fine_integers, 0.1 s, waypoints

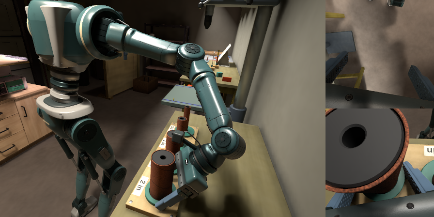R -106 -611 31, -40 55 -73, 81 59 0, 81. L 334 54 241, 0 0 -100, 0 100 0, 110. Base. Camera -367 -781 408, 74 52 -43, 59 -80 6
-10589,-61110,3127,-10976,-21740,-4355,8117,33428,5432,24144,15,-31415,5,11000,0,0,0

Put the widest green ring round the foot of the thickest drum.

-10595,-61112,3130,-10959,-21757,-4378,9118,33452,5438,24164,16,-31414,8,11000,-11,4,7
